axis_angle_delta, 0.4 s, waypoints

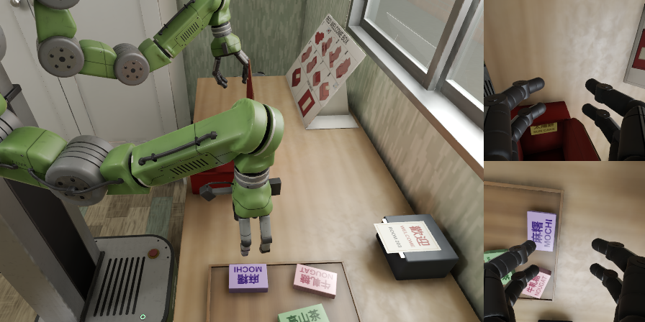R 496 -244 117, 0 1 -100, -10 99 1, 69, tips 18 -43 147, 18 42 147, -18 42 147, -18 -43 146. L 492 344 159, 22 -8 -97, 97 -3 22, 50, tips 19 33 147, 18 -33 147, -18 -33 147, -18 33 147. Base. Camera 454 -647 646, 5 76 -65, 100 -6 0

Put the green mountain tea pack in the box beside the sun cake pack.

right position: 9.0 -14.0 -0.7; rotation: -0.12 -0.05 0.99 4.3; gripper: 7.0; thumb: 0.0 0.0 0.0; index: 0.0 0.0 0.0; middle: 0.0 0.0 0.0; ring: 0.0 0.0 0.0
left position: 0.0 -0.1 0.0; gripper: 5.1; thumb: 0.0 0.0 0.0; index: 0.0 0.0 0.0; middle: 0.0 0.0 0.0; ring: 0.0 0.0 0.0
base: 0.0 0.0 0.0
